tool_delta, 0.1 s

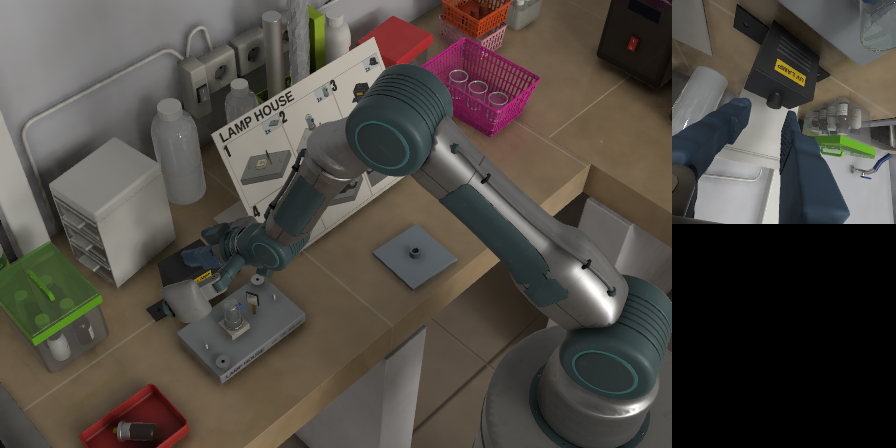R -256 1188 972, -67 64 39, -50 0 -87, 41. Camera 1328, 0 75 66, 100 0 0

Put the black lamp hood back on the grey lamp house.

R500500504
